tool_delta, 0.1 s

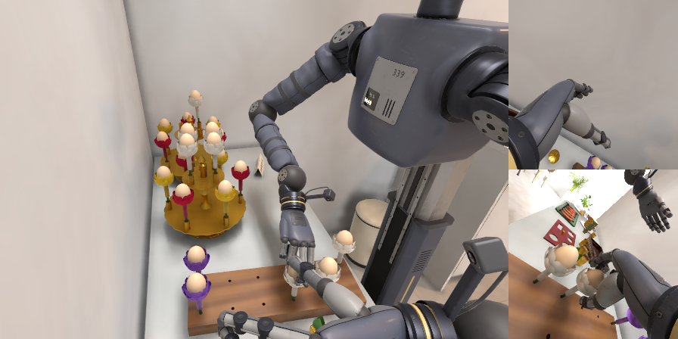R 115 547 434, -13 91 -40, 15 -39 -91, 65, tips 15 7 125, 24 88 126, 6 85 125, -10 40 66, -22 39 60. L 23 284 197, -74 16 65, 67 10 74, 96, tips 15 12 123, 21 -106 124, 4 -106 125, -13 -107 122, -28 -104 102. Base. Camera 691, 2 53 85, 100 -3 0

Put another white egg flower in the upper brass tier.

R501498505500500500493t500504500i500497500m500495500r500500500l500500500 L500500500 B500500500
